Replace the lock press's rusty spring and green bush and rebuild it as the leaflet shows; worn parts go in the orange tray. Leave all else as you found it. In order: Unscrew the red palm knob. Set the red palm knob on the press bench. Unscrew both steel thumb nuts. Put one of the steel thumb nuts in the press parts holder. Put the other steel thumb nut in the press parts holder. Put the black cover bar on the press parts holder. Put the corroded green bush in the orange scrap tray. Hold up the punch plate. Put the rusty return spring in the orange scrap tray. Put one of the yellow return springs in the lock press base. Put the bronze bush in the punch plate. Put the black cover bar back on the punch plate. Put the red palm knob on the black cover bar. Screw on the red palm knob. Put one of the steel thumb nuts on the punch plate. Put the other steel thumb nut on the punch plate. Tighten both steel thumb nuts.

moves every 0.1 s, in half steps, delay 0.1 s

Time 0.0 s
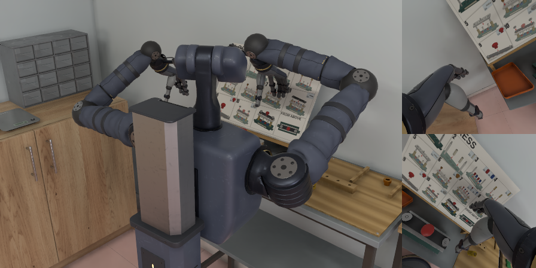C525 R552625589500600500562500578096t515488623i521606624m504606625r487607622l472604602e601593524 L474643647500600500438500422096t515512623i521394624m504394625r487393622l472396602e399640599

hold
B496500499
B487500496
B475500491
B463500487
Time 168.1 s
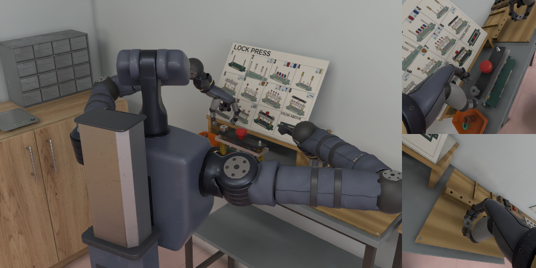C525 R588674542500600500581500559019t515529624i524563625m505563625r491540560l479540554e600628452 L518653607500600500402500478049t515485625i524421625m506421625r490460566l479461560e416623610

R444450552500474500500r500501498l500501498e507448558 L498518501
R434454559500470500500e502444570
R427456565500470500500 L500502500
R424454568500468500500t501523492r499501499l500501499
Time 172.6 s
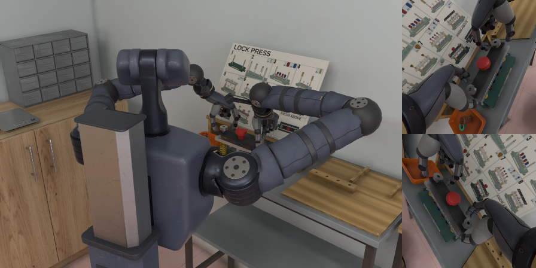C525 R546658579500600500528500596050t515514625i524579626m506579625r490541565l478539559e595604497 L518658608500600500402500478049t515485625i524421625m506421625r490460566l479461560e416625610

R494496464 L463498488
R523498471 L485498463
R536500473 L497500453i500506500
R528500469m500495499 L492500457i500508500
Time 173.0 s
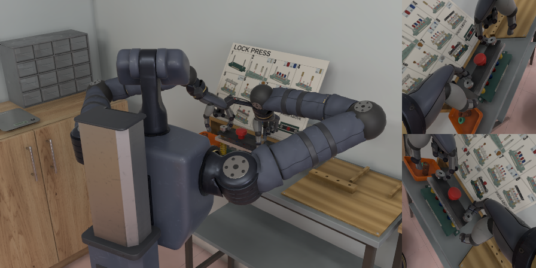C525 R547657574500600500528500596054t515514625i526586626m506581626r490540566l478539559e597604492 L513657605501600501403501478055t515485625i524417626m505413626r490460566l479461560e410625610

R505500467i498490500m500499500e506502471 L478500475i500503500m501511499
R484500473i499489499e500494485 L467500495i500500499m500512499
R467500480i500489499m500501500e496490501 L463500515i500499500m499513498
R455500488i501492499e491484519 L462500534m498513498
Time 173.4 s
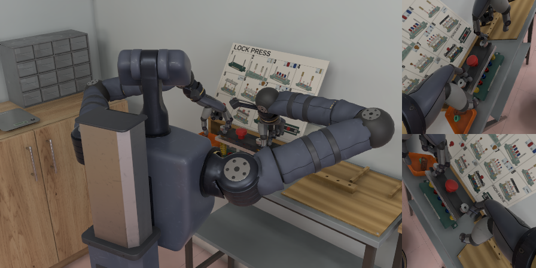C525 R549657568500600500529500596050t515514624i521580625m506579626r490540566l478539559e598606486 L509657600501600501402501479052t515485625i524422625m509416626r490460566l479461560e408626609

R447500503e486478537 L467502551m497511498
R444500516498498501500i501503500e481474549 L477504563m497503500
R462502526i501505501 L503502547m499496501
R489504534m501504501 L527500528m500494501
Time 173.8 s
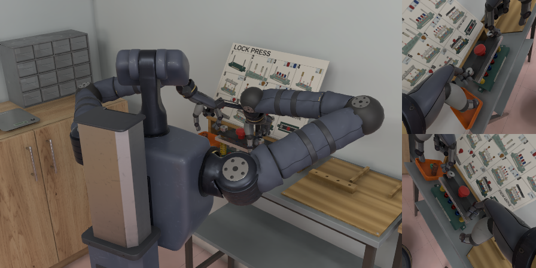C525 R537657569500600500528500596048t515514625i523576625m506578625r490540566l478539559e595601493 L503657610501600500402501478046t515485625i524421626m506428624r490460566l479461560e401627608

R511502532m500501500 L537500506m500494501
R525500522 L535500492
R534500511 L529500477i501496500
R544500500 L524500462i502495500e521490502
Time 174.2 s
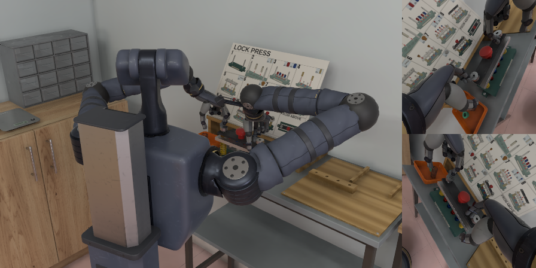C525 R539657575500600499527501596049t515514625i524579626m508578625r490540566l478540559e594601498 L509657612500600500403501477048t515485625i522424625m506421625r490460566l479461560e407627609

R550502487 L521500450i502495500e517490501
R548500478m497495500 L514500440e513492500
R533498472m498493500 L498498451i503506500e502494499
R517498474i497492500m499498500 L486500465i501504500
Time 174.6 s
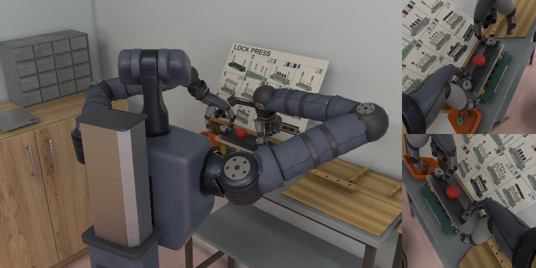C525 R549658573499600500527500596054t515514625i526587626m506580625r490540566l478540559e597605491 L513658603500600501403500478054t515485625i523418625m505414626r490460566l479461560e411625610

R499500473i498489500m501500500 L476500482m501509499
R484500473i499488499 L466500497i499501500m500510499
R469498478i500488499 L460500514m499511498
R454498486i501492499 L459500533m498513498
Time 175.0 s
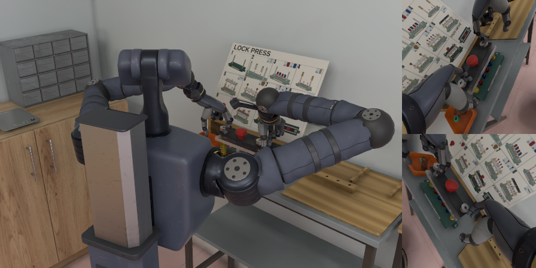C525 R549658568500600500529500596051t515514624i521580625m507579626r490540566l478540559e598606486 L509658600500600500402501479053t515485625i524421625m509414626r490460566l479461560e408625609

R444498502i502498500e483474536 L465500552m497512498
R444502514i501503501e478470548 L476502567m497506499
R462504526i501505501e480478545 L501504548m499498501
R489504532m500504501 L527500528m499494501
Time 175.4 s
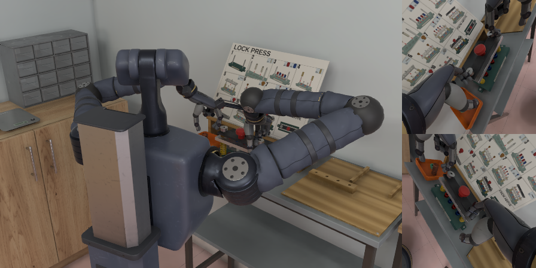C525 R537657569500600500528500596048t515514625i523576625m506578625r490540566l478540559e595601493 L503658610501600500402501478047t515485625i524421625m507427624r490460566l479461560e401627608

R511500530 L537500506
R525500522 L535500490
R534500511m500501500 L528500475
R544500500 L525500464i502497500
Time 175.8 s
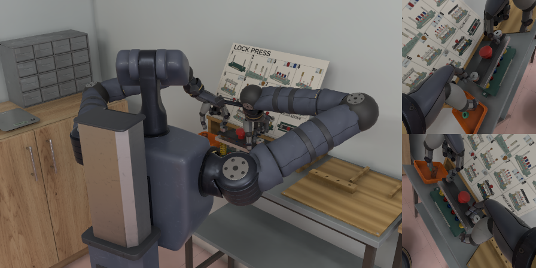C525 R539657575500600500527501596049t515514625i524579626m508579626r490540566l478540559e594601498 L510658612500600500403501477049t515485625i522422625m506421625r490460566l479461560e407627609

R551500489 L520500453i502499500e511488501
R548500478m497494499 L511500445
R534500473m497493499 L497498453i502505500
R517500472i498492499m499498499 L486500465
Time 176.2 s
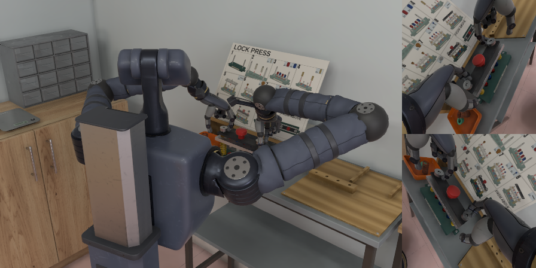C525 R549658573499600500527500596054t515514624i526587626m506580625r490540566l478540559e597605491 L513658604500600501403501478054t515485625i524419625m505414626r490460566l479461560e411625610

R500500473i498489499 L476500482i500501500m501509499
R484498473i499488499m501501500 L468500497m501510499
R467498478i500489500 L460500514m500512499
R454498486i501493500 L459500531m498513498
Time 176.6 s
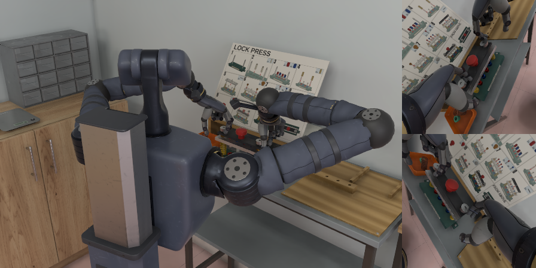C525 R549658568500600500529500596050t515514624i521580625m506579625r490540566l478540559e598606486 L510658600500600500402501479053t515485625i524421625m510415626r490460566l479461560e408625609

R444498500 L464500550m497512498
R444502514i501503500e478470548 L474502568m496507499
R462504526i501505501 L502504549m499497501
R489504532i501504500m501504501 L527500528m499494501
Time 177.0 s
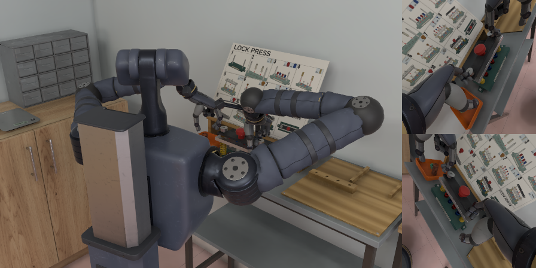C525 R537657569500600500528500596048t515514625i523576625m506578625r490540566l478540559e595602493 L503658610500600500402501478046t515485625i524421625m507428624r490460566l479461560e401627608

R511500530i500502500 L537498506
R525500522 L535500490
R534500511 L528500475
R544500500 L522500462i502496501
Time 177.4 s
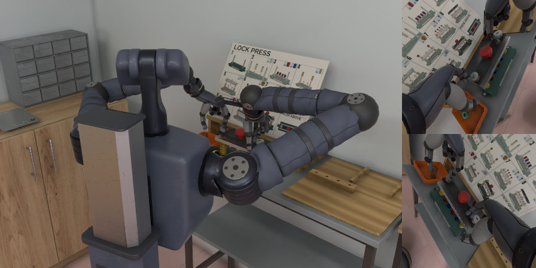C525 R539658575500600500527501596050t515514625i524579625m508579625r490540566l478540559e594601498 L510658612500600500403501477048t515485625i522423625m506422625r490460566l479461560e407627609

R549500488 L519500451m500499500e511490501
R546500478m497494500 L511500445i502503500e508488500
R531500472m498493499 L497498453i502507500
R517500472i498492500m499497500 L486500465i500503500m501506500
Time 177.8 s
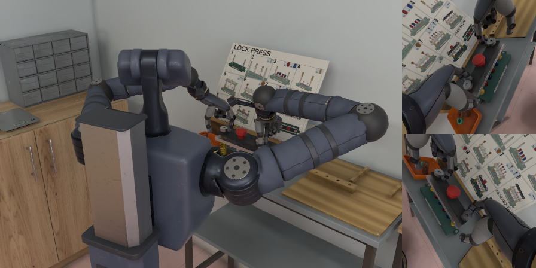C525 R548658573499600500527500596054t515514625i525587625m506580626r490540566l478540559e597605491 L513658604500600501403501478054t515485625i524419626m505414626r490460566l479461560e411625610

R500498473i498489500m501500500 L476500482m501509500
R486498473i499488500m501501500 L467500495m500511499
R479498479i500488500 L470500503m499513499
L479500508m498514498
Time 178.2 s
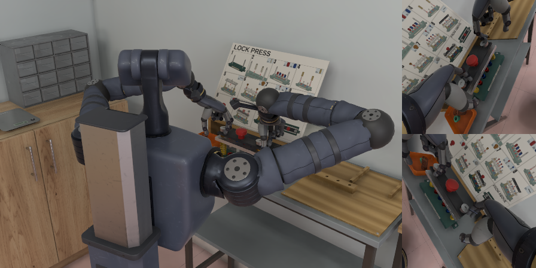C525 R549658568500600500529500596050t515514624i521580625m506579625r490540566l478540559e598607486 L510658600501600501402501479053t515485625i524421626m509414626r490460566l479461560e408625609

R490500501i502496499 Lm498511498
Ri501502500 L496502507m498506498
R502502499i502505500 Lm498501500
R491500496500500500500i502508501e497490503 L492502509m498498501
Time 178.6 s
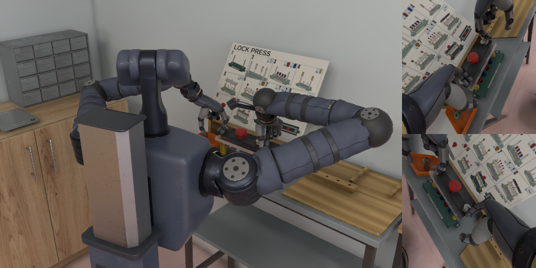C525 R547658567500600500528500596046t515514625i523572625m507579625r490540566l478540559e598606486 L508658601501600501402501479046t515485625i524421626m507429623r490460566l479461560e406625609

R472502496i502508501e492482515 L482502524m498496501
R454502501i502508501e485478534 L476504540m499494501
R447502511i501506500e480474547 L478504554m499492502
R455500524i499501500 L497500547
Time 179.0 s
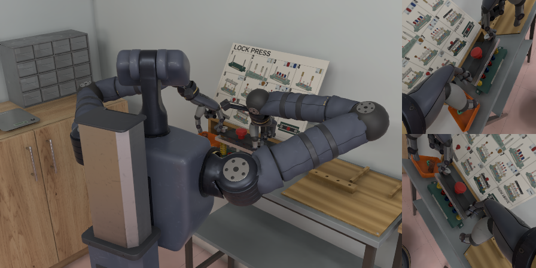C525 R541658567500600500528500596049t515514625i525581626m505576624r490540566l478540559e597603490 L504658606500600501402500478047t515485625i524422626m505425625r490460566l479461560e403626608

R481502537i499498500m501505501 L522502531m501497501
R508502535 L536502510m501499500
R524500524m500501500 L535500492
R532500511 L529498477
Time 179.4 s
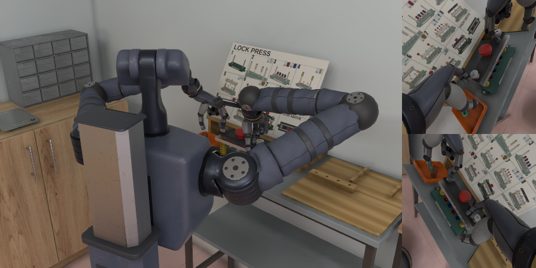C525 R538658574500600500528500596050t515514625i524580626m507578625r490540566l478540559e594601498 L508658612500600500402500478048t515485625i523424626m506421626r490460566l479461560e406627609

R542500500 L523500464i502496500
R547500489 L518500455
R542500479m497495500 L512500449i502501499
R530500475m497493500 L499498454i502506499
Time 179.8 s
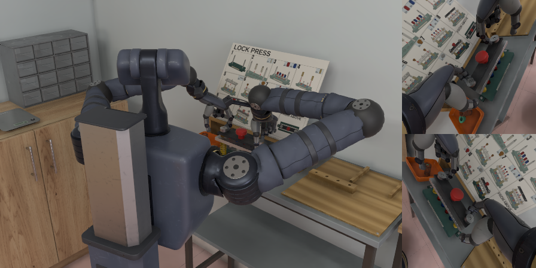C525 R546658575500600500527500596054t515514625i525584626m507583626r490540566l478540559e596604494 L513658607500600501403501477054t515485625i524415626m505419626r490460566l479461560e410626610

R519500472i498492500m499496500 L486498460i501504499
R509500466i497489499m500499500 L475500472i500502501m502510499e484494496
R495500460i498486499m501501500 L466500483i499501501m501513498e469494494
R471498465i499486499 L452500501m500516498
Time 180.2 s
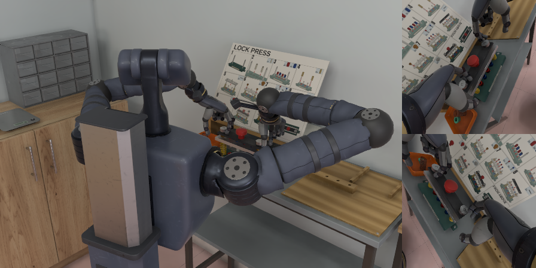C525 R550658569500600500528500596052t515514624i523584625m506578626r490540566l478540559e598607486 L511658600500600501402500479055t515485625i524421625m508411626r490460566l479461560e409625610

R447498474 L446498530m498515498
R436500502i501502501e480466545 L462500557m499505499
R435500534i501505501e466458577 L495502576m499498501
R460500555 L532500566m500494501
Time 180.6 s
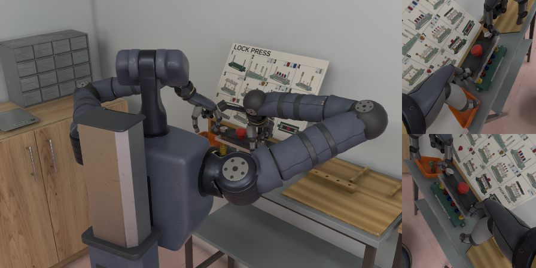C525 R539658567500600500528500596048t515514625i523575625m506579626r490540566l478540559e597603490 L502658608501600500402501478047t515485625i523421626m507427624r490460566l479461560e400627608

R500502565 L559500533
R527502544 L555500496m500497500
R537500504i500501500 L527500469
R539498478 L503498453
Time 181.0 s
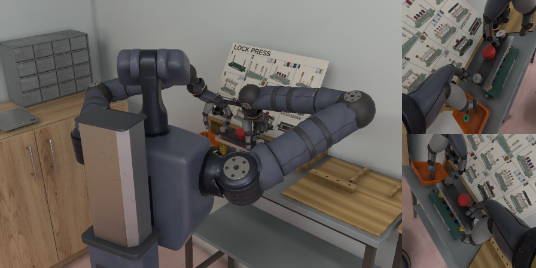C525 R539658577500600499528501596050t515514625i523579626m506579626r490540566l478540559e593601501 L512659613500600500402500478049t515485625i523421626m506421625r490460566l479461560e409627610

R546498472 L498498444e504488499
R548500472m499494499 L499500440e504488499
R538500466m499492499 L493500446i501510499e498494499
R517500460i498492499 L479500456i501510499m502507499e482498497
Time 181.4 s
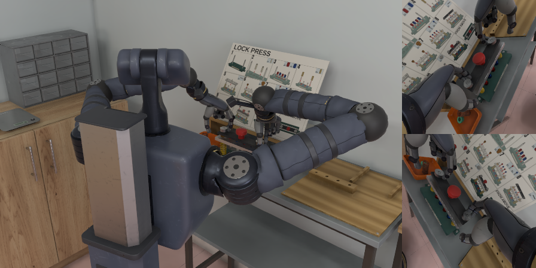C525 R548658573500600500528500596054t515514624i525587626m506580626r490540566l478540559e597605491 L512659604501600501403501477056t515485625i524417626m504411626r490460566l479461560e410625610

R494498458i499489500m500499500 L466498475i500503500m502513499
R469498465i500489499m500501500 L453498503i500499500m500516498
R450500477i500494500e490476515 L449500533m499513498
R438502503i501500500e480464547 L465502558i500498500
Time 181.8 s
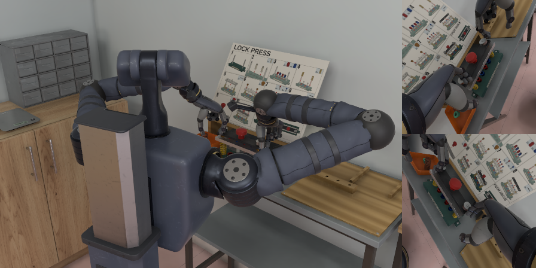C525 R546658565500600500528500596048t515514624i523576625m506579625r490540566l478540559e598607485 L505658601500600501402501478048t515485625i524422625m507423625r490460566l479461560e405625609

R435500534i500503501e469462580 L497502576m500499500
R458500556e470476577 L530500566m500495501
R498500565i500502500e485496548 L558500533m500494501
R527502544e501510510 L553500497
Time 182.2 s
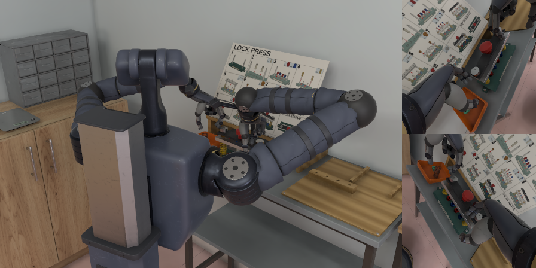C525 R535658574500600500528500596050t515514625i523578626m506579625r490540566l478540559e593600499 L507658614500600500402500478048t515485625i524421625m506423625r490460566l479461560e403627608

R537500504e514514477 L527498469
R539498478e520516455 L503498453
R547498474 L498498444
R550500471m498494499 L500500442i501505500
